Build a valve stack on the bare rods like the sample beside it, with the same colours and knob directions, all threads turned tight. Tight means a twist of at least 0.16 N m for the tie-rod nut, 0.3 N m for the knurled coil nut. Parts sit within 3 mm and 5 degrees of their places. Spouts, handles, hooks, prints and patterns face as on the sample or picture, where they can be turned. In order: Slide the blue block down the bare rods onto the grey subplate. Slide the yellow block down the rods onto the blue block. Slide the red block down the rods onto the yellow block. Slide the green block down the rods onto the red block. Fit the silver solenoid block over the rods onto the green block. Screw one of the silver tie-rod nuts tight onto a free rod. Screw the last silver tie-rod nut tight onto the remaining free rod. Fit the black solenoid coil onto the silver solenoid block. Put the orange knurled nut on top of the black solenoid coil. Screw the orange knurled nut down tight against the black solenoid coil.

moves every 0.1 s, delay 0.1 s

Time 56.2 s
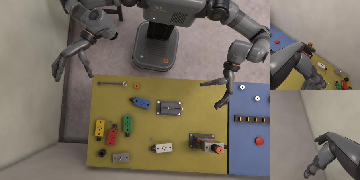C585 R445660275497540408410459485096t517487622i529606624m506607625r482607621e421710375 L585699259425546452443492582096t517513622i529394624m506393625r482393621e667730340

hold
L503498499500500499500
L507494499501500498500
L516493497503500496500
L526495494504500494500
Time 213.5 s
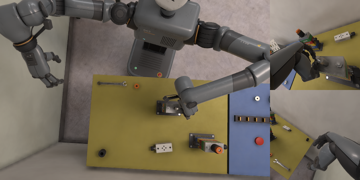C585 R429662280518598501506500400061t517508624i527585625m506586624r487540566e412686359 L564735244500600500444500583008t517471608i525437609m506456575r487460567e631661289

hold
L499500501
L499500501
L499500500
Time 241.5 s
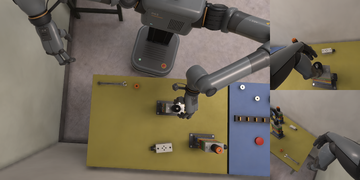C585 R440662301518598501507500400061t517508624i527585625m506586624r487540566e422686379 L554715245467593486459500591044t517483623i526422625m506422624r487460566e640660310

L458500528502506495500
L456512528502506494500
L458520527502506494500
L461524526502506495500
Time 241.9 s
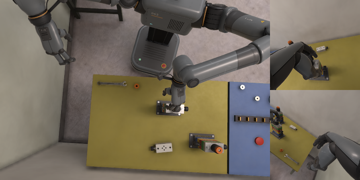C585 R439662301518598501507500400061t517508624i527585625m506586624r487540566e422686379 L537714256474596491466500594044t517483623i526423625m506423624r487460566e626652306

L463528525502506495500e456493489
L465532524501506495500e454495491
L467535522501507495500e454501490
L469538520501507495500e455506490
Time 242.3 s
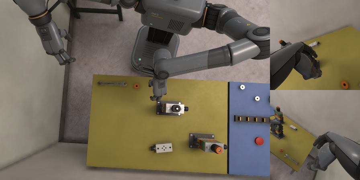C585 R440662301517598501507500400061t517508624i527585625m506586624r487540566e422686379 L520727267481598495475500597044t517484623i526423625m506423624r487460566e606649301

L472541518501506494500e455510491
L476544516501506494500e456514491
L480547513501506495500e459518492
L484548510501506495500e463520493
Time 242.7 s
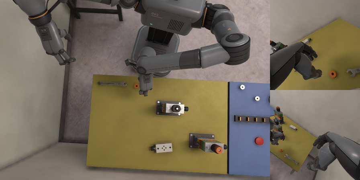C585 R440662301518598501507500400061t517508624i527585625m506586624r487540566e422686379 L508745275490600498484500599044t517484623i526423625m506423624r487460566e586654297

L489544506500506496500
L493537504500505497500
L497526502500503497500
L499515500
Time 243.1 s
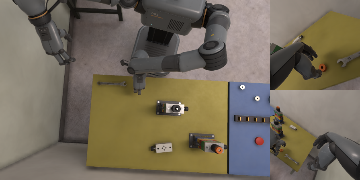C585 R439662301518598501507500400061t517508624i527585625m506586624r487540566e422686379 L503764278497600500493500600044t517484623i526423625m506423624r487460566e572663294

L500507500
hold
hold
hold
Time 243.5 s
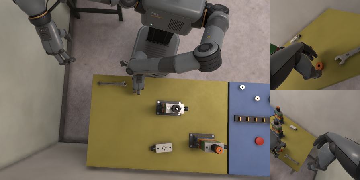C585 R440662301518598501507500400061t517508624i527585625m506586624r487540566e422686379 L502768279499600499494501600044t517484623i526423625m506423624r487460566e569665294

L501503500500501500500
L501508500i500501500
L501512500t500496500i500503500m500502500
L501513499t500498500
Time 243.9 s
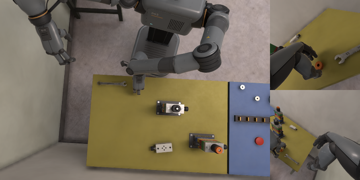C585 R440662301518598501507500400061t517508624i527585625m506586624r487540566e422686379 L503771279499600499495501600044t517484623i526423625m506423624r487460566e569666293

L501511500t500495500i500503500m500502500
L501508500t501487498i499507499m500506499r500500498
L500505500t499500500i500499500m500501500r500500501
L500503500t500504501i500498500r500500501
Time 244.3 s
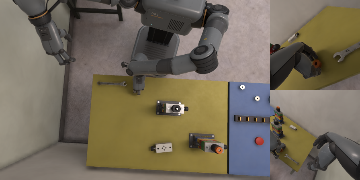C585 R440662301518598501507500400061t517508624i527585625m506586624r487540566e422686379 L503775278499600499495501600029t517475623i526429625m506428624r487460565e567668293

hold
Lt500503500i500499500
Lt500496500i500503500m500502500
Lt500490500i499509500m500508500
Lt500488500i499512500m500511500
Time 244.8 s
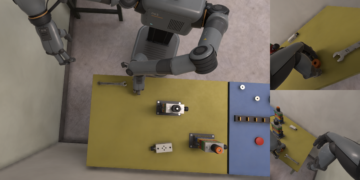C585 R440662301518598501507500400061t517508624i527585625m506586624r487540566e422686379 L503776278499600499495501600037t517480624i526427625m506426624r487460567e567669292

Lt500490500i499506500m500511500
Lt501493498i500503499m500501499
Lt502478492i499509496m500507496r500500497
Lt504465485i499517494m500514493
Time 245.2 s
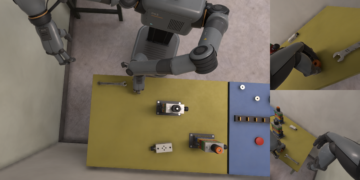C585 R440662301518598501507500400061t517508624i527585625m506586624r487540566e422686379 L503775278499600499495501600025t517475625i525433625m506433625r487460567e567669292

Lt504464484i498520493m500517492r500500497
Lt504464484i498521493m500519492r500500497
Lr500500497
Lr500500497
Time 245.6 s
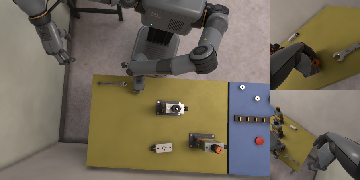C585 R440662301518598501507500400061t517508624i527585625m506586624r487540566e422686379 L503776278499600499495501600022t516471623i525433625m506432624r487460563e567669292

Lt506465484r500500497
hold
L500498500r500499498
L500493500
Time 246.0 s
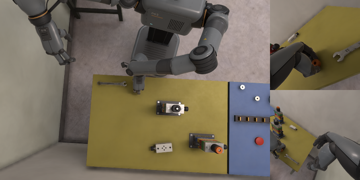C585 R440662301518598501507500400061t517508624i527585625m506586624r487540566e422686379 L503776278499600499495501600022t517471623i525433625m506432624r487460559e567669292

L501486500500498500500
L501476500500496500500r500499498
L502467499500494500500
L505460496500492500500
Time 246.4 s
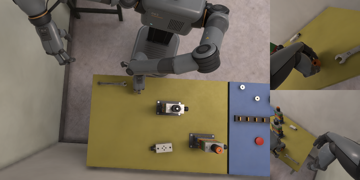C585 R440662301518598501507500400061t517508624i527585625m506586624r487540566e422686379 L503769278499600499492501600022t517471623i525433625m506432624r487459558e569666293

L507456494501490500500
L511454492501488499500e519480508
L515454490500487499500e520480510
L518455487500487500500e522483508
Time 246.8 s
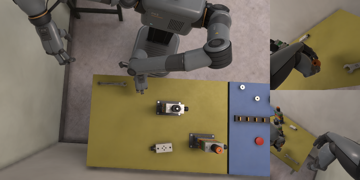C585 R440662301518598501507500400061t517508624i527585625m506586624r487540566e422686379 L506751276499600500477500597022t517471623i525433625m506432624r487458556e577657296

L521458484500487500500
L525461482500487499500
L528464480500487499500
L530467478500487499500
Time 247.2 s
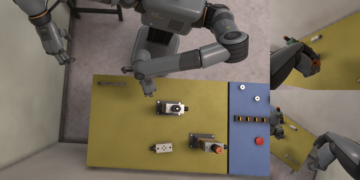C585 R440662301518598501507500400061t517508624i527585625m506586624r487540566e422686379 L516732269499600500458500591022t517471623i525433625m506432624r487458556e588651299

L533470477500486499500
L535473476500486500500
L536476475500487500500e522497505
L537481474500487499500e520498505
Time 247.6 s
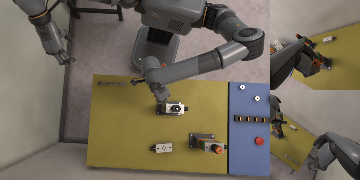C585 R440662301518598501507500400061t517508624i527585625m506586624r487540566e422686379 L530718259499600500440500580022t517471623i525433625m506432624r487458556e599649301

L538485473500487499500e519501502
L535491475500488500500e517503500
L529497479500490500500e513503499
L521502485500493499500
